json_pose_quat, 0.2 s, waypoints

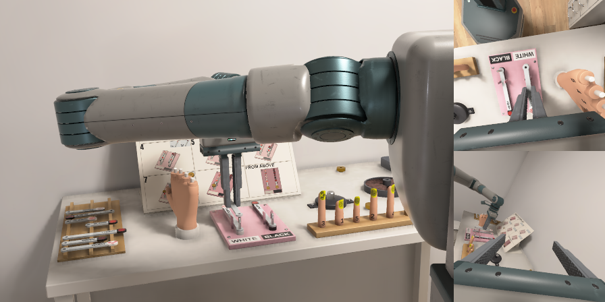R 546 -80 342, 35 94 -7, 87 -29 40, 128. L 417 433 67, 0 0 -100, -32 95 0, 11. Camera -738 311 498, 96 11 -26, 10 -99 -4
{"right": {"position": [0.546, -0.080, 0.342], "rotation": [0.267, -0.504, -0.532, -0.626], "gripper": 0.128}, "left": {"position": [0.417, 0.433, 0.067], "rotation": [0.002, 0.164, -0.986, 0.001], "gripper": 0.011}}

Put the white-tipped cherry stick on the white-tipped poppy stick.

{"right": {"position": [0.546, -0.079, 0.342], "rotation": [0.267, -0.503, -0.531, -0.627]}, "left": {"position": [0.417, 0.433, 0.063], "gripper": 0.000}}
